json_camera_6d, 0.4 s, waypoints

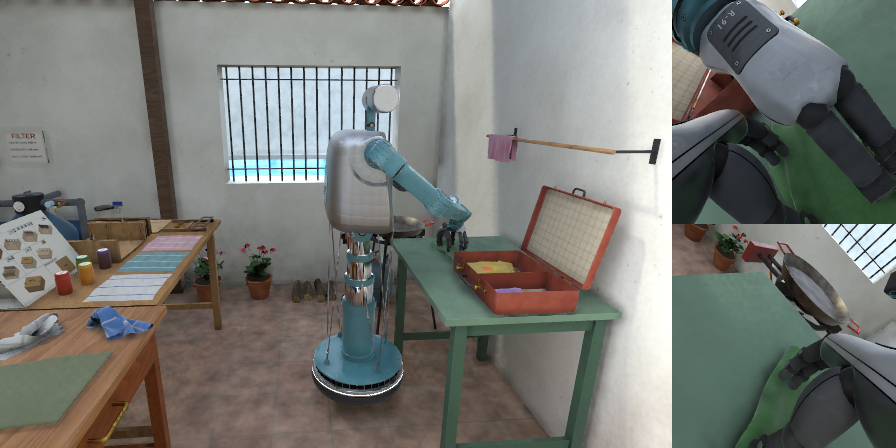R 536 112 1966, 0 96 28, -25 -27 93, 68, tips 15 5 125, 21 88 126, 4 88 125. L 608 108 1983, -1 96 27, -26 -26 93, 68, tips 15 -6 124, 21 -88 125, 4 -88 125. Base. Camera 682, 0 -96 -27
{"right": {"position": [0.536, 0.112, 1.966], "rotation": [-0.967, 0.067, -0.244, -0.253, -0.269, 0.929], "gripper": 0.068, "thumb": [0.015, 0.005, 0.125], "index": [0.021, 0.088, 0.126], "middle": [0.004, 0.088, 0.125]}, "left": {"position": [0.608, 0.108, 1.983], "rotation": [-0.967, 0.063, -0.249, -0.256, -0.264, 0.930], "gripper": 0.068, "thumb": [0.015, -0.006, 0.124], "index": [0.021, -0.088, 0.125], "middle": [0.004, -0.088, 0.125]}, "base": [0.000, 0.000, 0.000]}

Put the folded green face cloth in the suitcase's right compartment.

{"right": {"position": [0.537, 0.123, 1.969], "rotation": [-0.968, 0.072, -0.240, -0.251, -0.268, 0.930], "gripper": 0.068, "thumb": [0.015, 0.005, 0.125], "index": [0.021, 0.089, 0.126], "middle": [0.004, 0.088, 0.125]}, "left": {"position": [0.607, 0.119, 1.987], "rotation": [-0.967, 0.072, -0.245, -0.255, -0.262, 0.931], "gripper": 0.069, "thumb": [0.015, -0.005, 0.124], "index": [0.021, -0.089, 0.125], "middle": [0.004, -0.088, 0.125]}, "base": [0.000, 0.000, 0.000]}
